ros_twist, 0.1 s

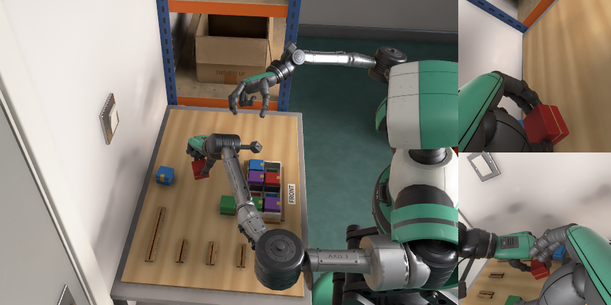R 508 -179 240, -5 88 -48, 99 10 8, 61, tips 15 9 125, 24 85 126, 6 85 125, -10 40 66, -21 39 59. L 621 -71 102, 28 7 -96, -46 89 -7, 39, tips 15 -18 124, 23 -73 126, 7 -73 125, -10 -40 61, -21 -40 55. Base. Camera 345 778 1016, 16 -70 -70, -97 -23 1

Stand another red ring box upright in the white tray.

right_twist: {linear: {x: 0.000, y: 0.000, z: 0.000}, angular: {x: 0.00, y: 0.00, z: 0.00}}
right_gripper: {position: 0.061}
right_thumb: {thumb_x: 0.000, thumb_y: 0.000, thumb_z: 0.000}
right_index: {index_x: 0.000, index_y: 0.000, index_z: 0.000}
right_middle: {middle_x: 0.000, middle_y: 0.000, middle_z: 0.000}
right_ring: {ring_x: 0.000, ring_y: 0.000, ring_z: 0.000}
right_little: {little_x: 0.000, little_y: 0.000, little_z: 0.000}
left_twist: {linear: {x: -0.038, y: 0.036, z: 0.063}, angular: {x: -1.27, y: 0.74, z: 0.94}}
left_gripper: {position: 0.025}
left_thumb: {thumb_x: 0.000, thumb_y: 0.000, thumb_z: 0.000}
left_index: {index_x: 0.000, index_y: 0.000, index_z: 0.000}
left_middle: {middle_x: 0.000, middle_y: 0.000, middle_z: 0.000}
left_ring: {ring_x: 0.000, ring_y: -0.004, ring_z: -0.015}
left_little: {little_x: 0.000, little_y: 0.000, little_z: 0.000}
cmd_vel: {linear: {x: 0.000, y: 0.000}, angular: {z: 0.00}}
